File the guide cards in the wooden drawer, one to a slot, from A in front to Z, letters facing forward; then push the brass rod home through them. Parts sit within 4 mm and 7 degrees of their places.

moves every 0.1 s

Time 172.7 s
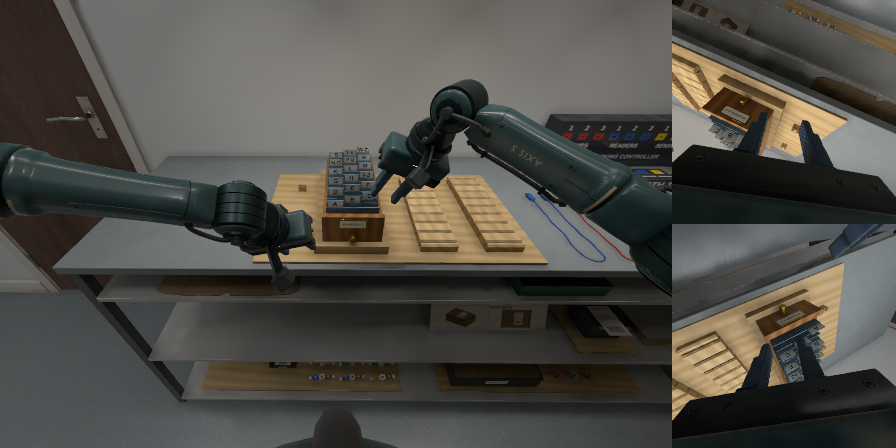C538 R523579371466589530407464501039e592551303 L480595354523580555404527501044e402526300 E500539

L486493497e486495490
Le496498497
L500501500500499500500
hold
L500500500500500500500
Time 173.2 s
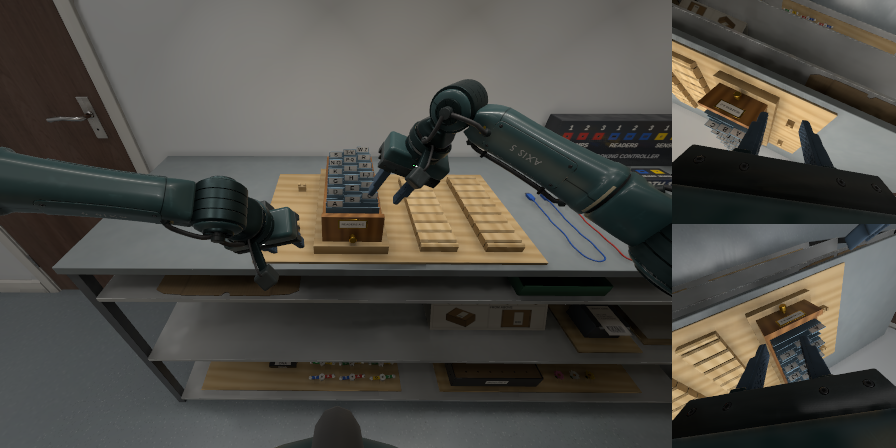C538 R523579371466589530407464501044e592551303 L476593353522580555404527500044e398524297 E500539

L500500500
hold
hold
hold
hold
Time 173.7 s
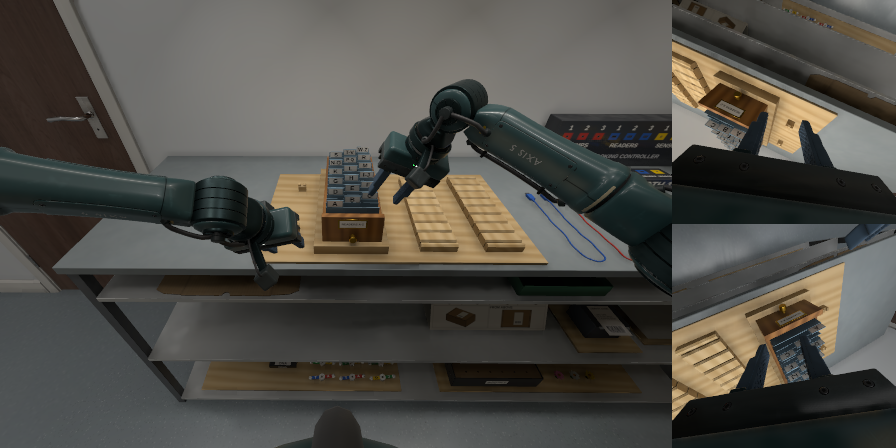C538 R523579371466589530407464501044e592551303 L476593353522580555404527500044e398525297 E500539

hold
hold
hold
hold
hold
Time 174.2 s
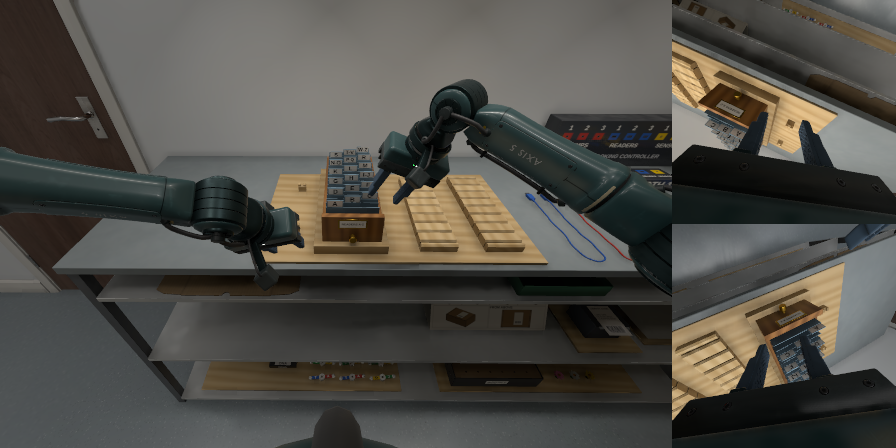C538 R523579371466589530407464501044e592551303 L476593353522580555404527500044e398525297 E500539

done
